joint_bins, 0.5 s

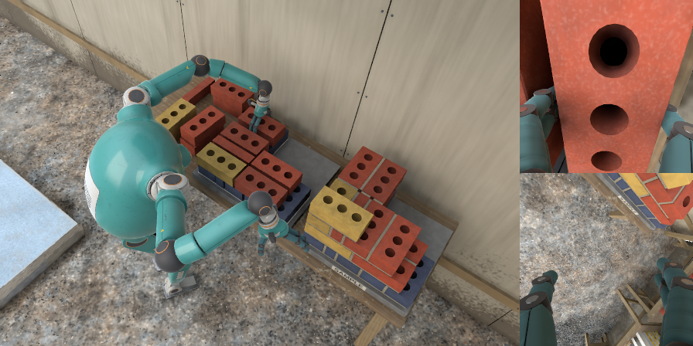R joints 101 134 -60 105 -79 97 -155, 308 -596 466, 26 -26 -93, 85 -39 35, 126, tips 0 -75 146, 12 74 147, -12 74 147. L joints 106 46 -96 65 -72 73 65, 601 173 142, -6 -4 -100, 88 47 -7, 111, tips 0 66 145, 12 -63 147, -12 -62 147. Torso joints 436. Base. Camera -60 -1108 1704, 28 53 -80, 91 -42 4

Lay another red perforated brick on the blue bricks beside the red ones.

128 128 127 128 128 127 128 255 128 128 128 128 128 128 128 128 128 135 125 131 108 149 150 110 223 128 127 128 128 128 128 128 128 128 129 128 128 128
